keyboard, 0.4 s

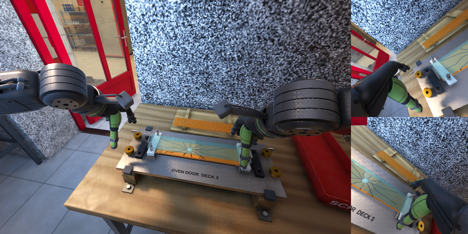R 181 303 272, 0 100 0, 19 0 98, 96, tips 15 -13 123, 24 106 124, 6 107 125, -10 41 64, -22 39 58. L -163 304 335, 0 100 0, -19 0 -98, 96, tips 15 12 123, 24 -106 124, 6 -107 125, -10 -41 64, -22 -40 58. Base. Camera 430, 0 59 80, 100 0 0

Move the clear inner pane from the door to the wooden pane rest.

R> a88 w16 ring 0 -1 2 L> a16 w4 ring 0 0 1 little 0 1 1
